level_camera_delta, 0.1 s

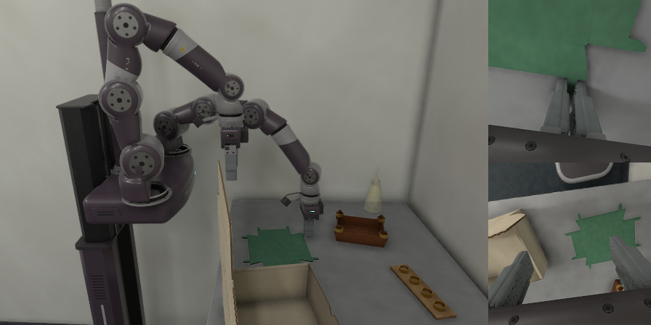R -38 335 900, 0 100 0, 0 0 100, 94. L 218 646 1079, 0 100 -1, -3 1 100, 9. Base. Camera 658, 0 33 94, 100 1 0

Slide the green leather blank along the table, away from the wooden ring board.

R500500500500500500500 L509502530501500500491 B500500500
